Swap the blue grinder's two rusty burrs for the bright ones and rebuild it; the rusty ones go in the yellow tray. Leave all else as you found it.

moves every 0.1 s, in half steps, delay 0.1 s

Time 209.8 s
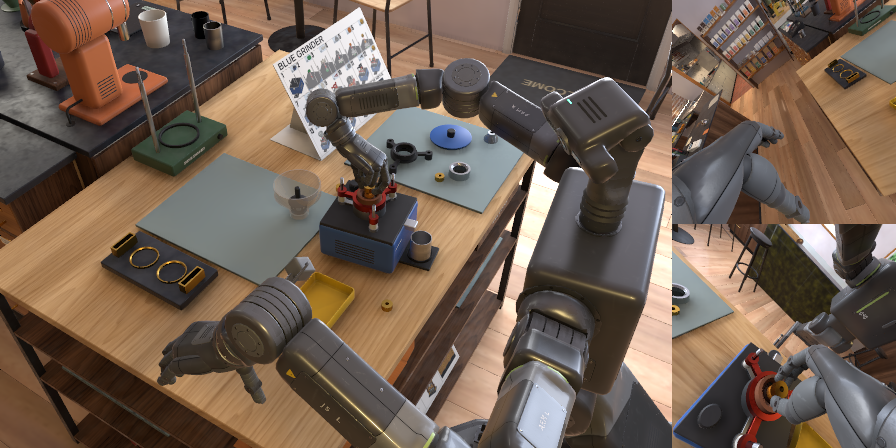C544 R515744537500600500583500445020t516529625i524564626m506563625r490543556l478541551e567686546 L456688371500600500589500454096t515512623i521394624m504394625r487393622l472396602e535672319

R504498504502616500500t500498500i499502500m500503500e566496552 Le500502500
R506498506500618500500t500496500i500506500m500505500r500498502l500499501
R504498504500618500500t500496499i500504499r500497504l500499503
R504496504500620500500t499498499r500498506l501498506
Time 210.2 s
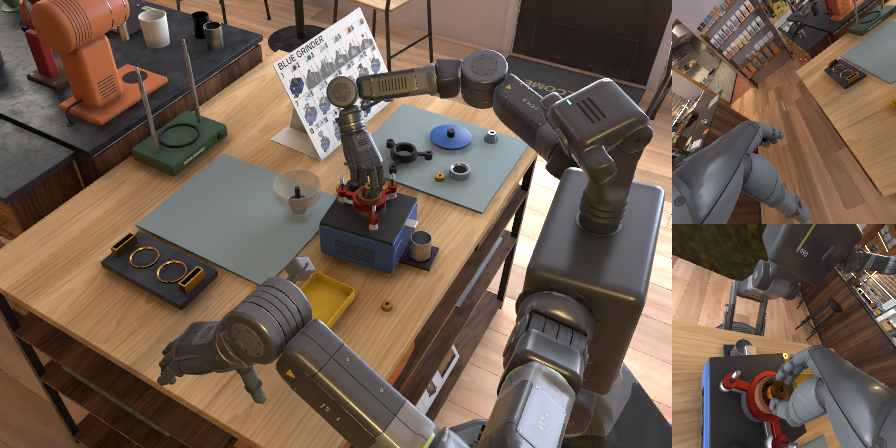C544 R515744537500600500529500404027t516525625i524568626m506567625r490542557l478541551e577686553 L456688371500600500589500454096t515512623i521394624m504394625r487393622l472396602e535672319

R504498502500618500500
R504498502500618502500t500501500
R502498502500616502500r500500502l500500503e602470523
R502496502500608502500r500500502l500500502
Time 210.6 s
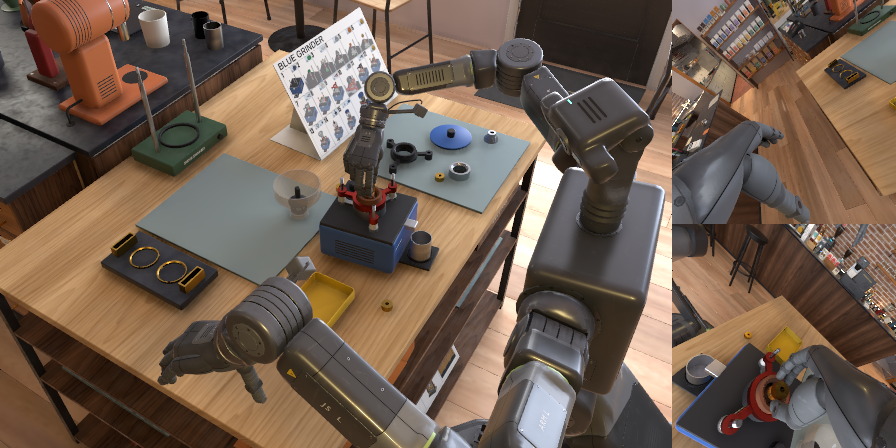C544 R515744537501600500452500412029t515525624i523569625m506569625r490540562l479539557e597685563 L456688371500600500589500454096t515512623i521394624m504394625r487393622l472396602e535672319

R502498502500598502500r500500502l500500502
R502498500500588502500r500500502e539442489
R502498500500574502500
R502498500500566500500
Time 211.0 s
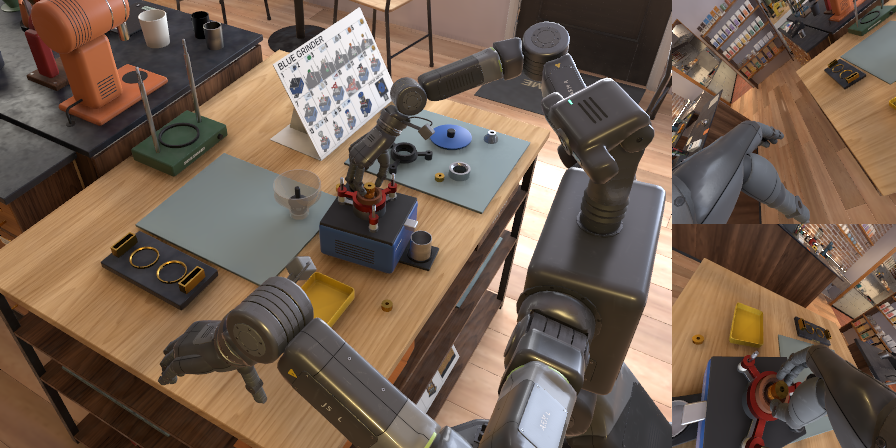C544 R516744538500600500409500459029t515525624i523569625m506569625r490540565l478539559e610677563 L456688371500600500589500454096t515512623i521394624m504394625r487393622l472396602e535672319

R502500502500562500500e492432468
R502498502500562500500e488446473
R502498500500562500500e487478487
R500498500500564500500e486506501
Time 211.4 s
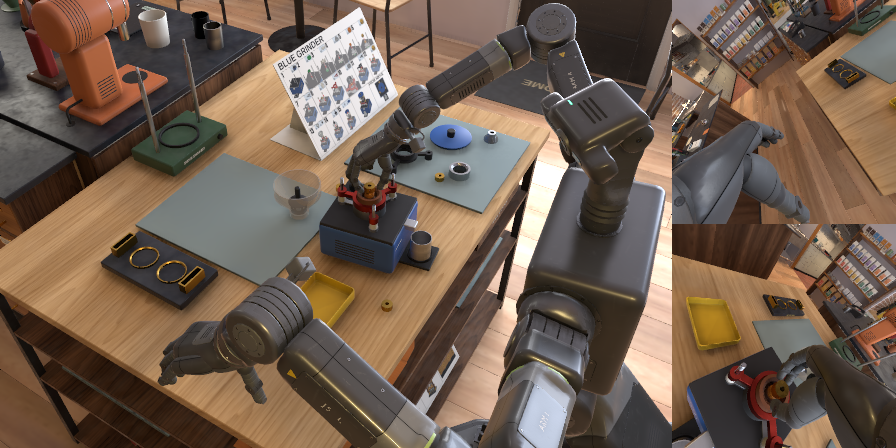C544 R516744537500600500400500500029t515525624i523569625m506569625r490540566l478539559e609664558 L456688371500600500589500454096t515512623i521394624m504394625r487393622l472396602e535672319

R500500502500568500500e483524509
R498500504500582500500e467536510
R498500504500602500500e442548508
R500498502500614500500
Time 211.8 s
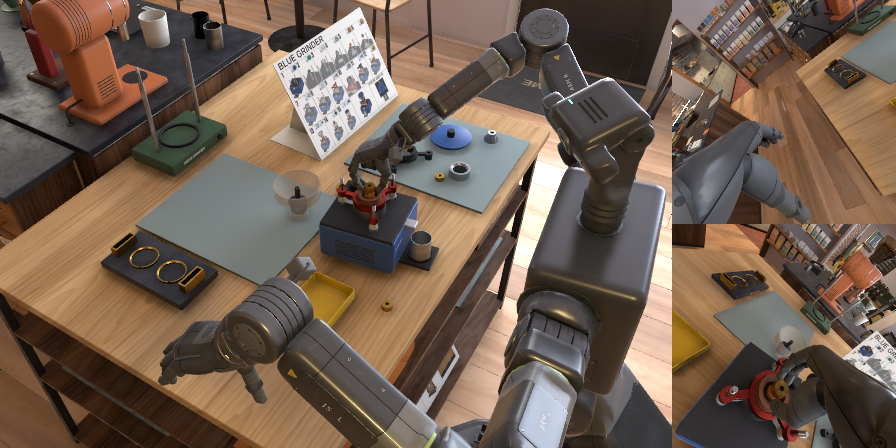C544 R516744538500600500413501549029t515525624i523569625m506569625r490540566l478539559e606667559 L456688371500600500589500454096t515512623i521394624m504394625r487393622l472396602e535672319

R500498500500618500500
R500498498502616500500
R500500500502616498500e402490446
R502500500500616498500
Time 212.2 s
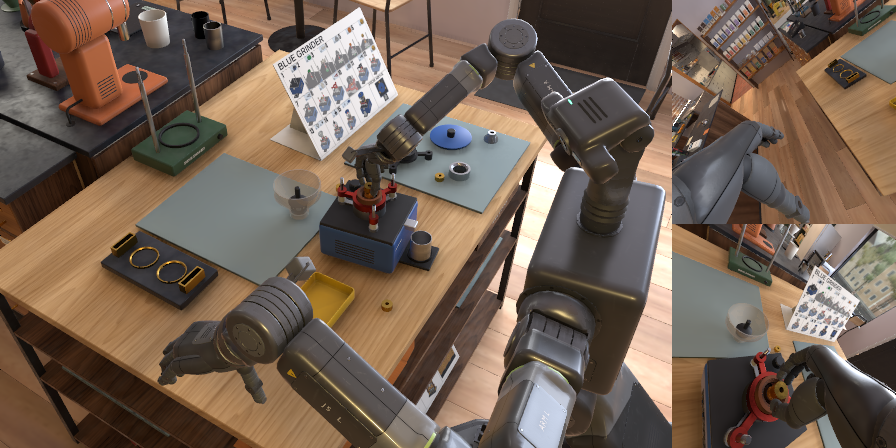C544 R515744538499600500483500599029t515525624i523569625m506569625r490540566l478539559e584669552 L456688371500600500589500454096t515512623i521394624m504394625r487393622l472396602e535672319

R502500502500618498500e418502445
R502500500500618498500e431508451
R502500500500618500500
R502500500500616500500e452524467
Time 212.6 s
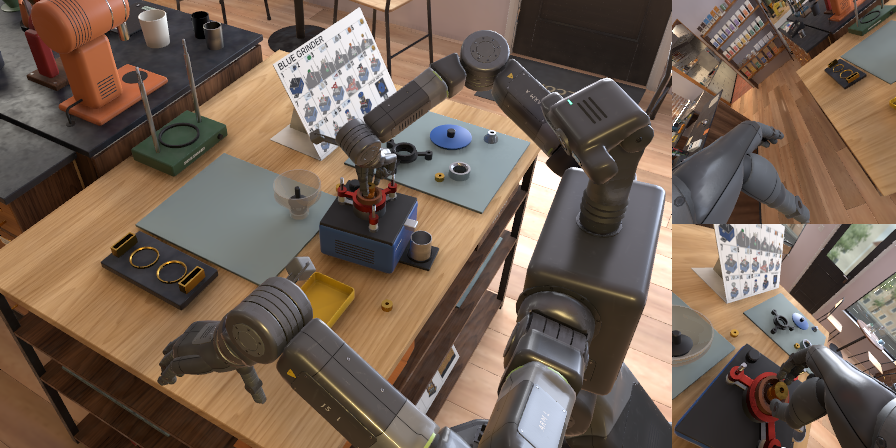C544 R515744538500600500551500586029t515525624i523569625m506569625r490540566l478539559e573670544 L456688371500600500589500454096t515512623i521394624m504394625r487393622l472396602e535672319

R504500502498612500500e458516469
R502498502500576500500
R502498502500534500500
R502498500
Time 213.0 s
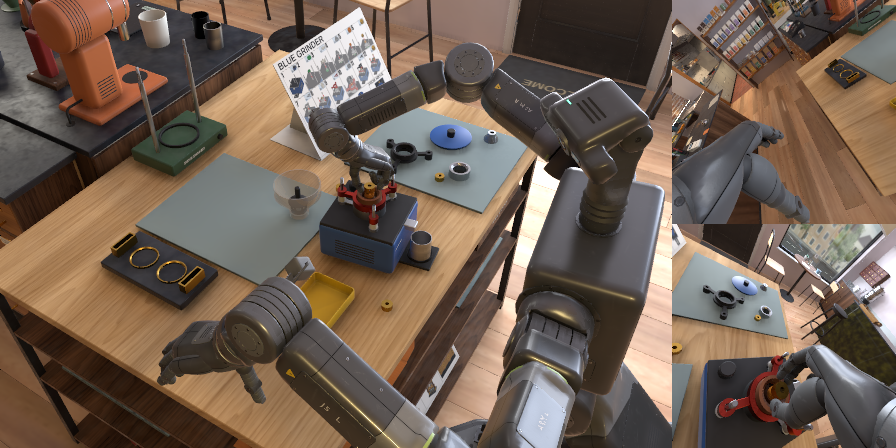C544 R515744538500600500592500538029t515525624i523569625m506569625r490540566l478539559e565674539 L456688371500600500589500454096t515512623i521394624m504394625r487393622l472396602e535672319

hold
hold
Rt500504500i500496500m500495500
R502498502500498500500t500509500i500491500m500490500
R502498502500496500500t500501500i500501500m500499500
